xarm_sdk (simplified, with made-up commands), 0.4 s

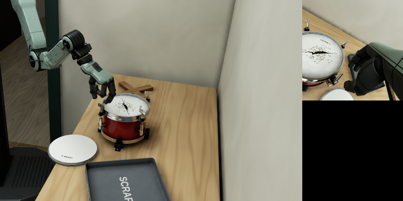R 490 -452 1044, 0 1 -100, 88 -47 -1, 40, tips 19 27 149, 31 85 150, 8 86 150, -14 49 79. Base. Camera 498 -1891 1848, 12 86 -49, 99 -9 9
arm.set_servo_cartesian([490.3, -452.4, 1043.7, -179.6, -0.2, 61.8])
arm.set_gripper_position(293)
arm.move_thumb(19.4, 26.9, 149.0)
arm.move_index(30.7, 85.5, 149.9)
arm.move_middle(8.5, 86.0, 149.9)
arm.move_ring(-13.7, 48.5, 79.3)
base.move(0.0, 0.0, 0.0)

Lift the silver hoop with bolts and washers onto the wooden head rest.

arm.set_servo_cartesian([497.4, -453.0, 1004.4, -180.0, -0.1, 61.8])
arm.move_thumb(19.5, 26.9, 148.9)
arm.move_ring(-13.7, 48.6, 79.4)
base.move(0.1, 0.0, 0.0)
